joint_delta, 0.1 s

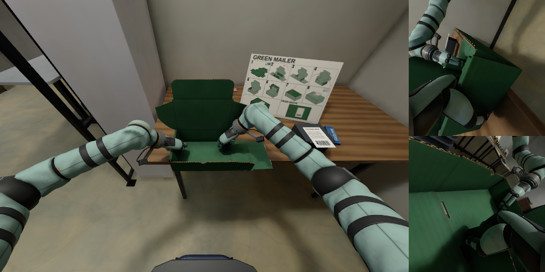R joints 64 34 -36 76 113 -96 -43, 576 -91 795, 18 1 -98, -29 96 -4, 0, tips 21 35 103, 17 43 104, 5 37 100. L joints 59 54 -49 105 84 -59 -19, 554 115 807, 40 5 -92, -10 99 1, 16, tips 13 -24 103, 17 -52 104, 3 -53 104. Torso joints 165. Base. Head 0 34. Camera 198 -1 1278, 68 0 -73, 0 -100 0

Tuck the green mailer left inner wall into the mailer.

R496496498493495502494500t498533479i499477486m499498499 L497499500500482502505484t502487497i499520493m500508498 B500500500
